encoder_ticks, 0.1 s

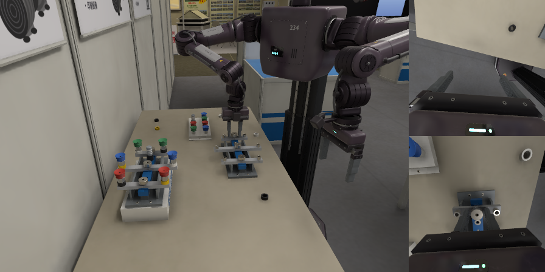R joints 80 36 -112 126 -72 -23 126, 292 -114 75, 0 0 -100, -78 63 0, 35. L joints 122 69 -134 105 -74 7 92, 436 383 190, 0 0 -100, -52 -86 0, 110. Torso joints 814. Base. Camera 1149 624 609, -61 -66 -44, -73 68 -2
2961,2461,778,3477,1234,1791,3481,35,3440,2832,528,3247,1202,2130,3095,110,814,0,0,2048

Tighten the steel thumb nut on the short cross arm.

2980,2454,759,3480,1248,1800,3168,35,3440,2832,528,3247,1202,2130,3095,110,814,0,0,2048
